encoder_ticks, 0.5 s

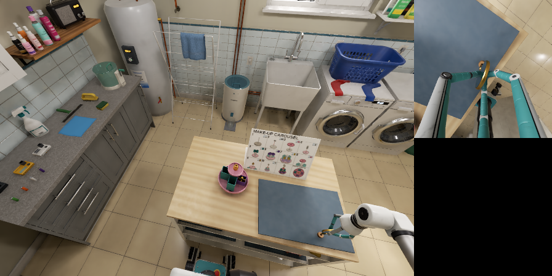R joints 68 98 -80 96 -88 77 -2, 350 -573 120, 0 0 -100, -100 0 0, 1, tips 0 -10 197, 5 4 198, -2 5 198. Torso joints 448. Base. Camera 52 1 1108, 62 12 -78, 19 -98 -1
2821,3168,1135,3142,1044,2926,2022,1,0,-10,197,5,4,198,-2,5,198,448,0,0,2048

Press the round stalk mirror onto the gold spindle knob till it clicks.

2916,3174,1099,3148,1038,2986,2021,71,0,29,177,-40,-23,165,43,-26,163,451,0,0,2048
